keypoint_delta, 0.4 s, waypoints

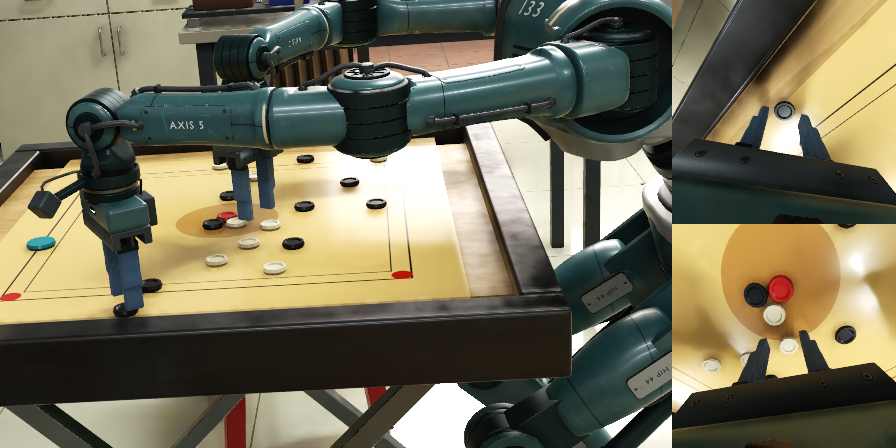R -146 494 1477, 0 100 0, 52 0 86, 42. L -282 500 1210, 0 100 1, -48 -1 88, 42. Base. Camera 527, -2 34 94, 100 7 0

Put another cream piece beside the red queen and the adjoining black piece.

R513506496502500500502500500 L499501502501500498501499498 B500500500
